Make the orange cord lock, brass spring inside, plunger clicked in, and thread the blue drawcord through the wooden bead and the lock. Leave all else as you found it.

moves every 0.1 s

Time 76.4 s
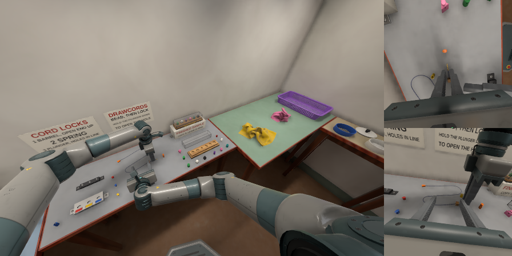C543 R426671352459542581589500545075e538639309 L439681370500600500544500410014e389596303

hold
hold
hold
L499502498500499500500
L498506497500498500500
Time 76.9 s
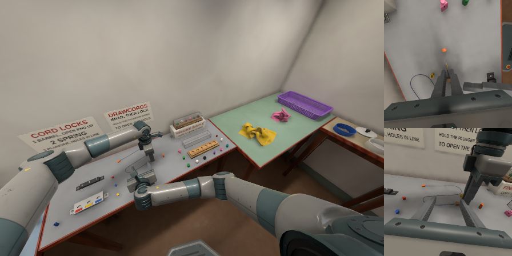C543 R426671352459542581589500545075e538639309 L438681369500600500545500411014e388596302

L498508497
L498509498500498500500
L499508499
L500507499
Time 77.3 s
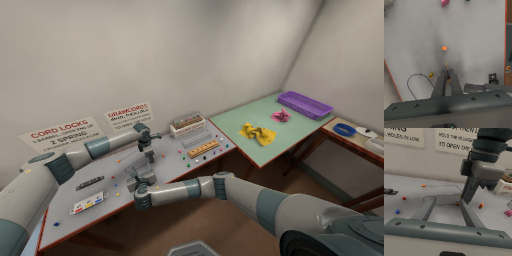C543 R426671352459542581589500545075e538639309 L437684369500600500546500411014e388597302

hold
hold
hold
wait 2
L501500499500500500486
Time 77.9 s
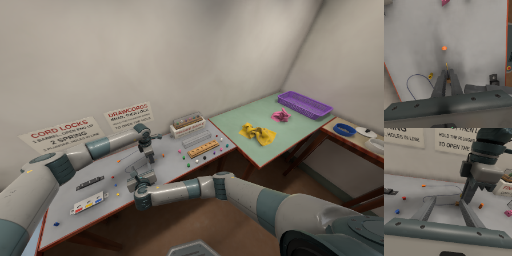C543 R426671352459542581589500545075e538639309 L437685369500600500546500411014e388598302

hold
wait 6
R505499502 L501496499
R510498505501500501500 L502493499
R517498508502500501500 L505490501
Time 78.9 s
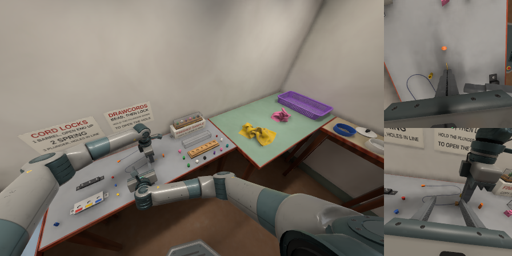C543 R427671353459542581589500545075e539639309 L437684369500600500546500411002e388597302

R521498511503500502500 L510489503500501500500
R525498512503500502500 L514491506
R526498513503500502500 L517494507
R527498513503500502500 L516496507500501500500
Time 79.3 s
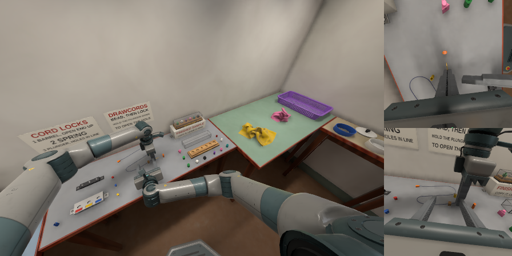C543 R434671357458539582589500545075e546640311 L440682370500600500546500411002e390596304

R526498514504500502500 L514497506
R527498514504500502500 L509497504
R526498514504500501500e525496508
R526498513503500501500e525495508
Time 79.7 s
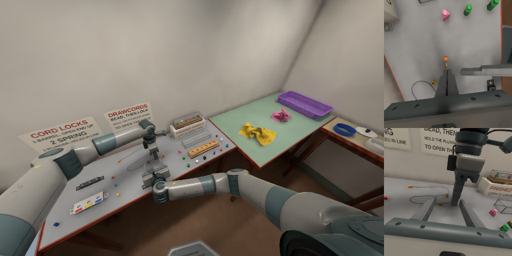C543 R442670361458535584589500545075e555639312 L444681372500600500545500411002e393596305

R525498513503500502500e524495507 L501499499
R522499511503500502500
R517499508
R511499505
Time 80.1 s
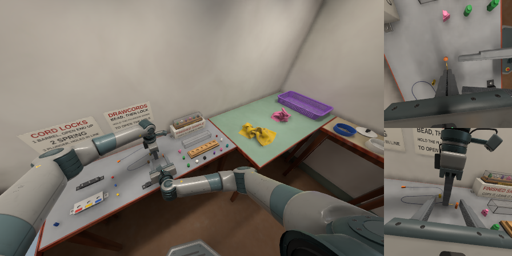C543 R449670365457532585589500545075e562638314 L444681372500600500545500411002e393596305

hold
R503499500
hold
R501499499
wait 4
R500499499
hold
hold
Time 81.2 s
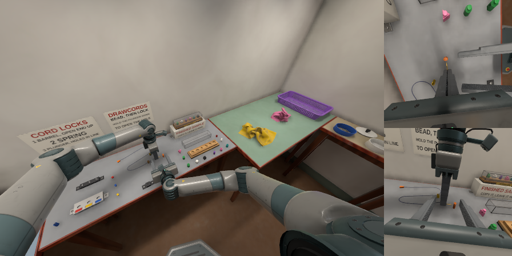C543 R450670366457531585589500545075e564638314 L444681372500600500545500411002e393596305

R497500503 L502499500
R493501507 L502500500
R488501512 L502500500500501500500
R485502515
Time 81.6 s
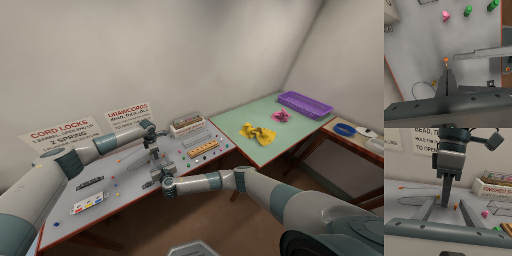C543 R448671369457531585589500545075e562637315 L444681372500600500545500411002e394596306

R484504516
R486505515
R491507511
R495508507
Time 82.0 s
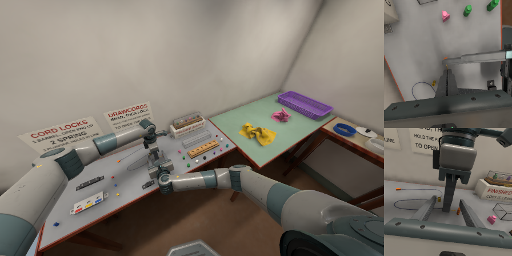C543 R444673373457531585589500545075e557637316 L444681372500600500544500410002e394596306

R498506503
hold
hold
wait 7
R502499500
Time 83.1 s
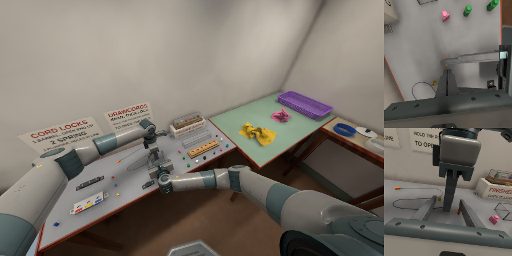C543 R443674374457531585589500545075e556637315 L444681372500600500544500410002e394596306

hold
hold
hold
R501499499
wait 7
R501512498
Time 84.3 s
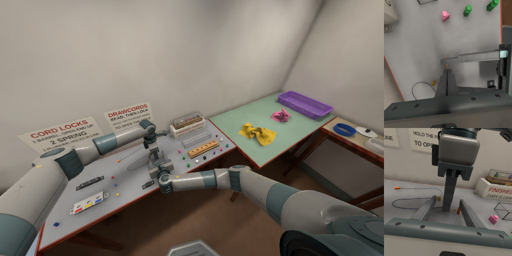C543 R443674374457531585589500545075e556637315 L444681372500600500544500410002e394596306

R502524498
R502525498
hold
R503513498
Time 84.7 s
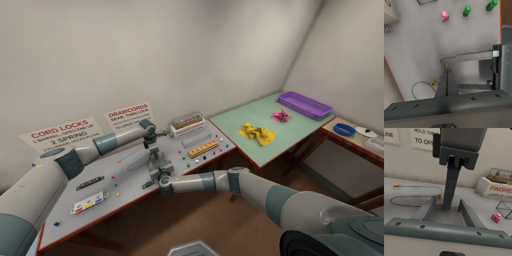C543 R443678375457528585589499546075e555638314 L444681373500600500544500410002e394596306

R503510497497501500500
R503508497
R503506497 L501499500
hold
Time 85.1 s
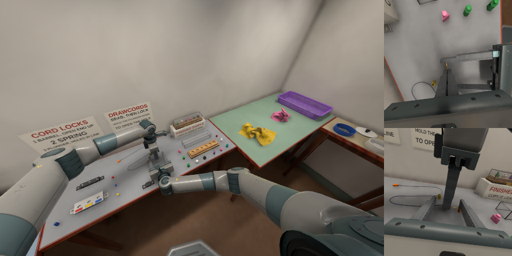C543 R443678375457528586589498545075e555638314 L444682373500600500544500410002e394596306

hold
hold
hold
R502506497
hold
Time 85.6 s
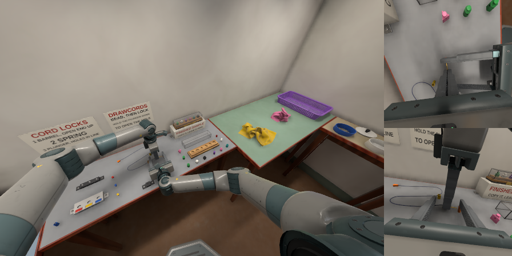C543 R443678375457528586589498545075e555638314 L444681372500600500544500410002e394596306

hold
L500499501
hold
L500499501
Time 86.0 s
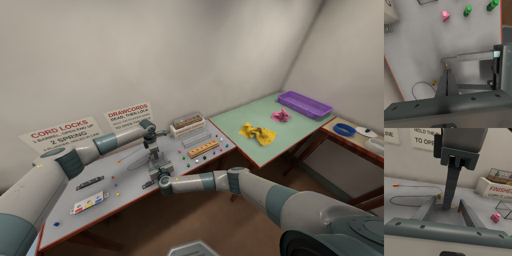C543 R443678375457529586589498545075e555638314 L444681373500600500544500410002e394596306

hold
hold
hold
hold
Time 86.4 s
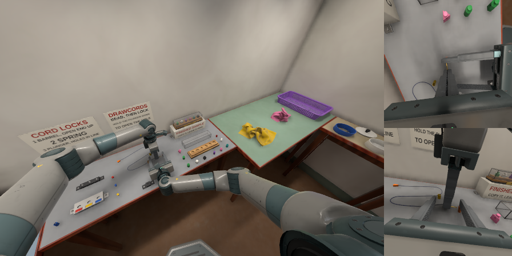C543 R443678375457529586589498545075e555638314 L444681373500600500544500410002e394596306

hold
hold
hold
hold
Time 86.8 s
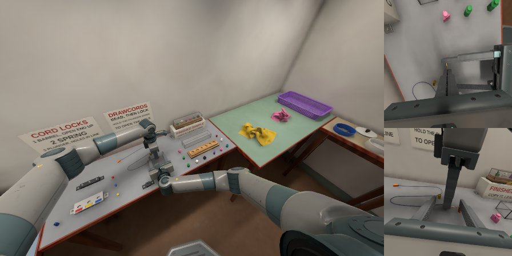C543 R443678375457529586589498545075e555638314 L444681373500600500544500410002e394596306

hold
hold
hold
hold
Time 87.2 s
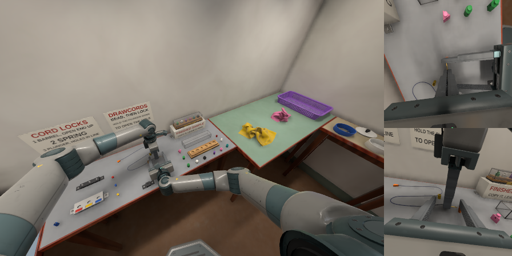C543 R443678375457529586589498545075e555638314 L444681373500600500544500410002e394596306

L501499499
L501499498
hold
hold
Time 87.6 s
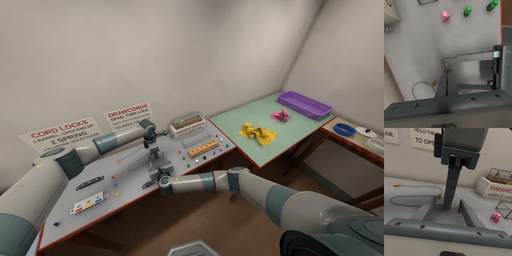C543 R443678375457529586589499545075e555638314 L444681373500600500544500410002e394596306

hold
hold
hold
hold
L502499500
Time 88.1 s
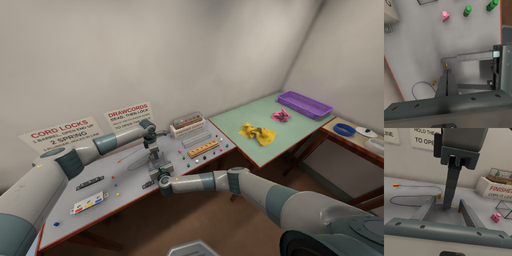C543 R443678375457529586589499545075e555638314 L444681373500600500544500410002e394596306

L504499501
L505499502
L505499502
hold
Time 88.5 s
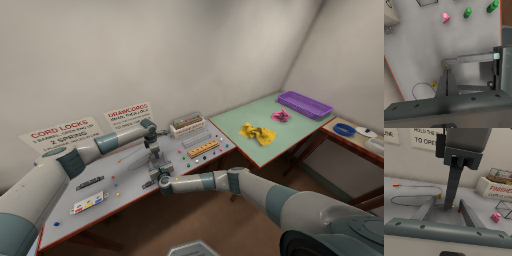C543 R443678375457529586589498545075e555638314 L445681373500600500544500410002e395596307

hold
hold
hold
L502500500
L504500501
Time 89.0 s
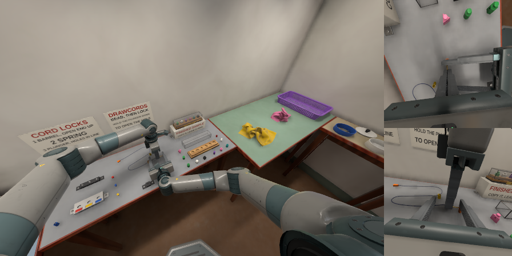C543 R443678375457529586589498545075e555638314 L446681373500600500544500410002e395596307

L505499502
L506499502
hold
hold
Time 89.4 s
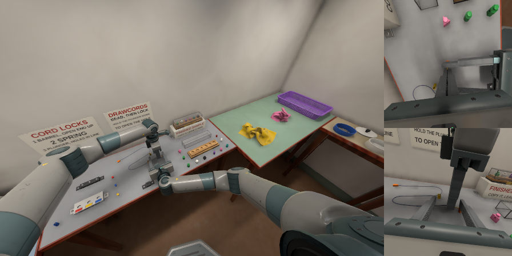C543 R443678375457529586589498545075e555638314 L447681374500600500544499410002e397596308

hold
hold
L502499500
L503499501
L504499502
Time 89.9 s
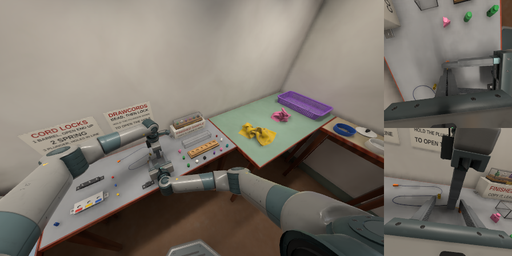C543 R443678375457529586589498545075e555638314 L447681374500600500544500410002e397596308

L505499502
L505499502
L505499501
L505499501
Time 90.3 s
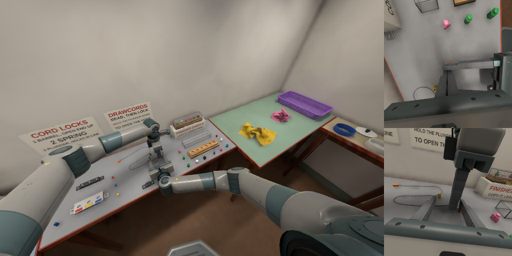C543 R443678375457529586589498545075e555638314 L449681375500600500544500410002e398596308

L505498501
hold
L502499501
hold
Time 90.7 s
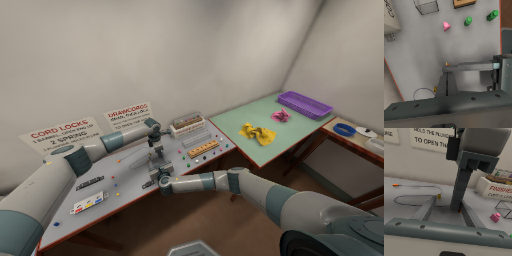C543 R443678375457529586589498545075e555638314 L450681375500600500544499410002e399596309

hold
hold
L500498500501500500517
hold
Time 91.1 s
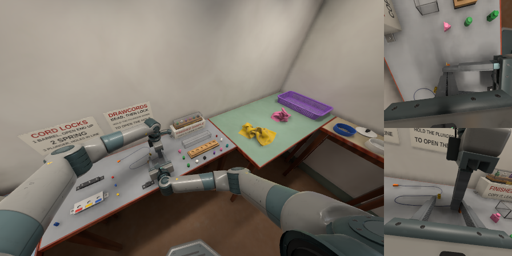C543 R443678375457529586589498545075e555638314 L450681375500600500544500410010e399596309

L500499499
hold
hold
hold
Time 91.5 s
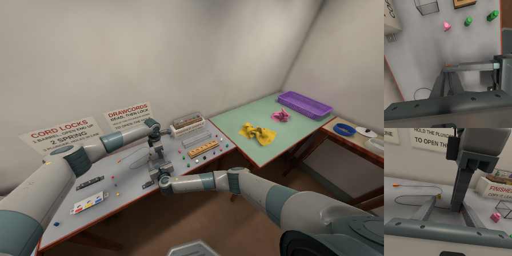C543 R443678375457529586589498545075e555638314 L450681375500600500544500410019e399596309

L500497499
L498493498
L497486498
L496479497
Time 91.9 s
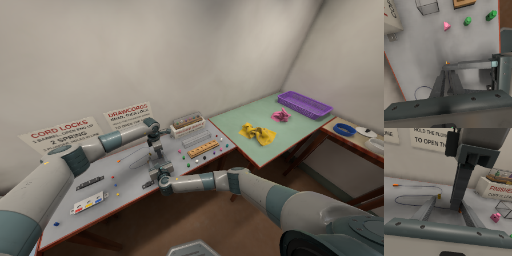C543 R443678375457529586589498545075e555638314 L449679375500600500544500410019e398596309

L499472498
L501467500
L511470504
L523480510
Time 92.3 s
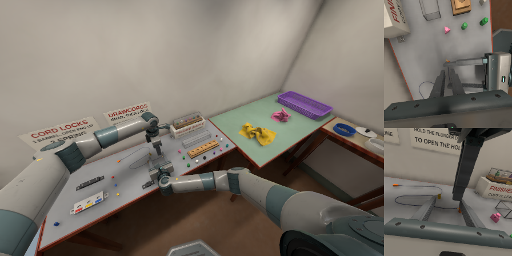C543 R443678375457529586589498545075e555638314 L450670375500600501544500410019e396591309

L534491514
L538499516
L532509513
L520520507
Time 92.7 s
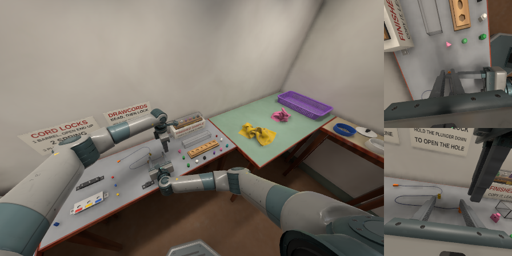C543 R443678374457529586589499545075e554638314 L461670380500600500544500410019e406590314

L508529502
L500532499
L496528498
L495521497
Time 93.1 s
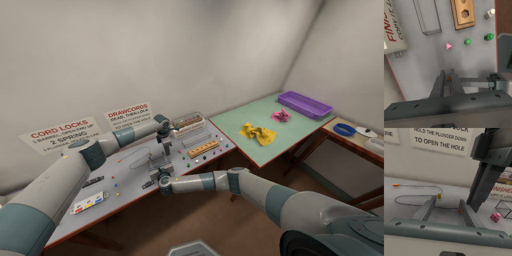C543 R443678374457529586589498545075e555638314 L461680380500600500544500410019e410595314

L494514496
L494507496
L495503497
hold
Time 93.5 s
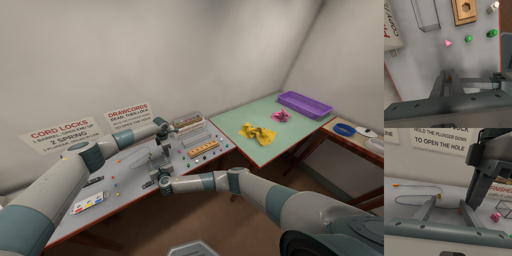C543 R443678374457529586589499545075e555638314 L460682380501600500544500410019e409597313

L497500498
hold
hold
hold
L500499500500500500497
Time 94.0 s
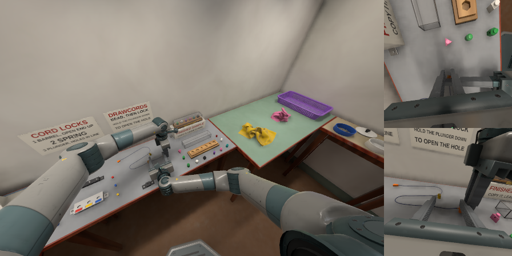C543 R443678374457529586589498545075e555638314 L459682379500600500544500410019e408597313

L499499501
L499499501500500500497
hold
L501500500500500500497
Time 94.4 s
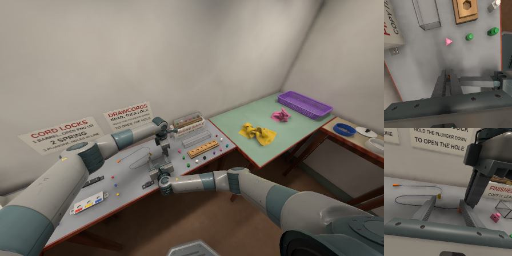C543 R443678374457529586589498545075e555638314 L459682380500600500544500410013e408597313

hold
L501500500500500501497
L500499499
L500499499500500500497
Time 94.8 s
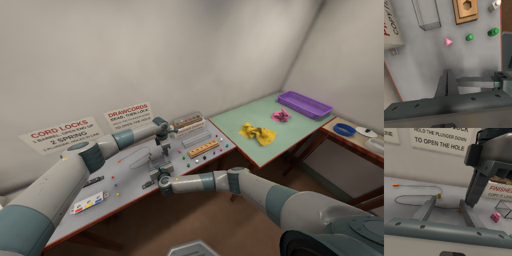C543 R443678375457529586589498545075e555638314 L459682380500600500544500410003e409597313

hold
hold
L501499500
L502499500
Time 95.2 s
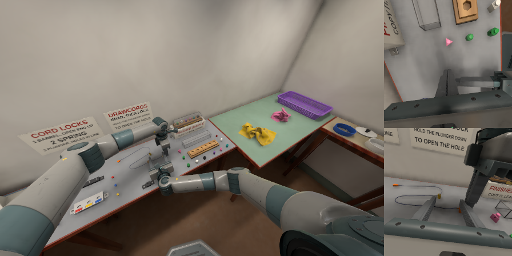C543 R443678375457529586589498545075e555638314 L459682380500600500544500410001e409597313

L503499501
L503499501
L503499501
hold
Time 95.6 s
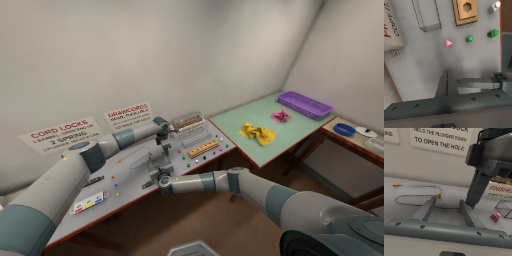C543 R443678375457529586589498545075e555638314 L460682380500600500544500410001e410597313

hold
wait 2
L502500500
L504499501
L506499502
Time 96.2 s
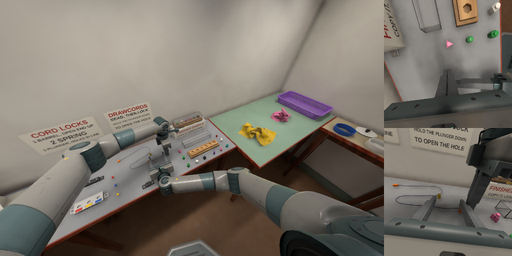C543 R443678375457529586589498545075e555638314 L460682380500600500544500410001e410597314

L507499503
L506499503
L506499502
hold
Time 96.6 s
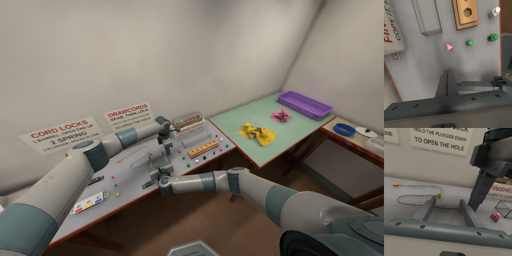C543 R443678375457529586589498545075e555638314 L462682381500600500544500410001e413596314

hold
L501500500
hold
hold
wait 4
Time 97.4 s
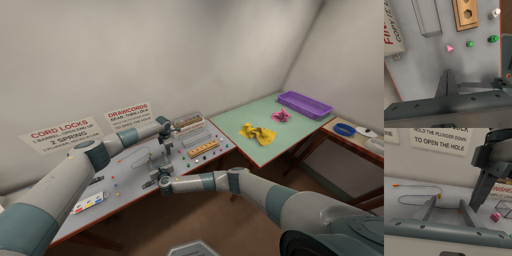C543 R443678374457529586589498545075e555638314 L463682382500600500544500410001e413596315

L499499499
hold
hold
hold
hold
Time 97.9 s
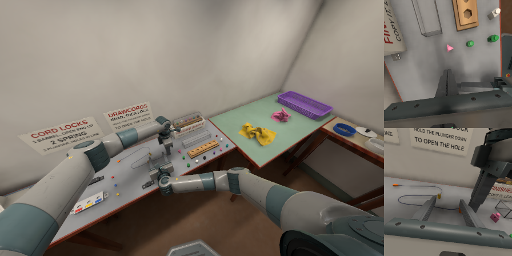C543 R443678374457529586589498545075e555638314 L463682382500600500544500410001e413596315

L503500501
L505500502
L508500503
L509500503
